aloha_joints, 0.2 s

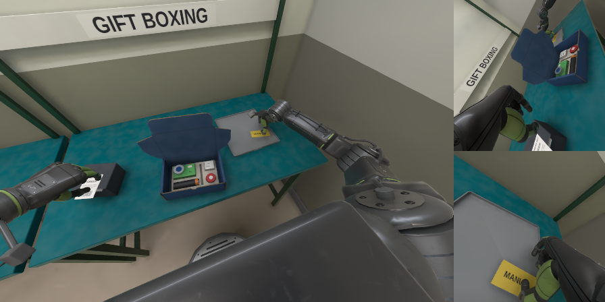R joints 35 52 -39 87 35 -62 43, 560 -387 23, 1 0 -100, 96 -28 1, 33, tips 16 14 109, 15 79 109, 6 44 74, -10 40 66, -21 39 60. L joints -6 51 18 134 72 -68 -31, 398 277 178, 41 1 -91, -55 80 -24, 13, tips 15 -27 124, 15 -66 126, 6 -44 74, -10 -40 66, -21 -39 60. Torso joints 425. Base. Head -20 53. Camera 91 -25 585, 56 -21 -80, -35 -94 0
[-0.107, 0.893, 0.315, 2.332, 1.254, -1.189, -0.543, 0.13, 0.015, -0.027, 0.124, 0.015, -0.066, 0.126, 0.006, -0.044, 0.074, -0.010, -0.040, 0.066, -0.021, -0.039, 0.060, 0.614, 0.901, -0.685, 1.524, 0.606, -1.076, 0.758, 0.34, 0.016, 0.014, 0.109, 0.015, 0.079, 0.109, 0.006, 0.044, 0.074, -0.010, 0.040, 0.066, -0.021, 0.039, 0.060, 0.425, 0.000, 0.000, 0.000, -0.355, 0.933]

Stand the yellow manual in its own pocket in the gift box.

[-0.107, 0.892, 0.314, 2.332, 1.253, -1.189, -0.543, 0.14, 0.015, -0.027, 0.125, 0.015, -0.067, 0.126, 0.006, -0.044, 0.075, -0.010, -0.040, 0.067, -0.021, -0.039, 0.060, 0.564, 0.974, -0.668, 1.606, 0.630, -1.072, 0.788, 0.34, 0.016, 0.014, 0.109, 0.015, 0.079, 0.109, 0.006, 0.044, 0.074, -0.010, 0.040, 0.066, -0.021, 0.040, 0.059, 0.425, 0.000, 0.000, 0.000, -0.354, 0.932]
